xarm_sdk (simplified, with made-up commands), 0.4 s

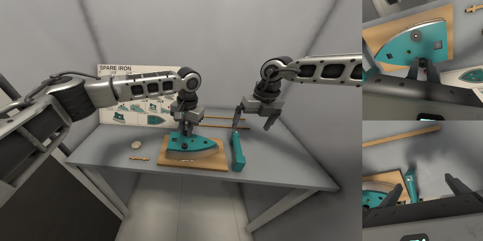R 499 -226 113, 0 0 -100, 3 -100 0, 110. L 476 19 83, -1 0 -100, 46 89 0, 20. Base. Camera 126 8 414, 79 7 -61, 9 -100 0
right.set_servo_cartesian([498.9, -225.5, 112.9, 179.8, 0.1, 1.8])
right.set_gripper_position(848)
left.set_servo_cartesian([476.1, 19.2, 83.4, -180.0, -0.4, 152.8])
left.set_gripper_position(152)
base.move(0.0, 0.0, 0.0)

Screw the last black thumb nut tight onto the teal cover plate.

right.set_servo_cartesian([499.3, -225.4, 112.9, 179.8, 0.1, 1.8])
left.set_servo_cartesian([476.2, 19.2, 82.6, -179.6, -0.7, 125.3])
left.set_gripper_position(121)
base.move(-0.1, 0.0, 0.0)
